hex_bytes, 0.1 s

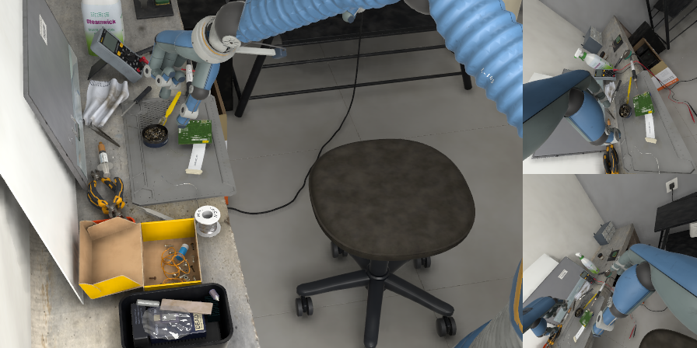R 168 1039 1639, -78 49 -39, -39 12 92, 154, tips 26 -17 196, 37 167 199, 7 168 200, -22 168 194. L -167 1168 1422, -34 93 -15, 44 1 -90, 45, tips 26 -26 198, 27 -124 199, 11 -70 119, -18 -65 106. Camera 1319, 1 70 72, 100 -1 0

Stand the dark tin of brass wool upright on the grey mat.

done
